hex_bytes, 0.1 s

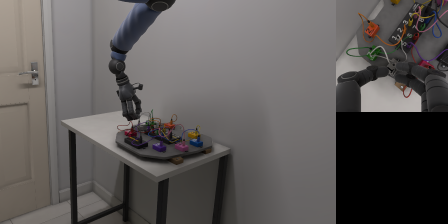R -126 419 1390, 37 93 9, -23 19 -95, 14, tips 0 -19 159, 15 17 160, -15 17 160. Base. Camera 1335, 2 27 96, 100 -6 0

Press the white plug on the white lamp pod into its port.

7FD7FF84E800800800E92800800800800800800800800800800800800
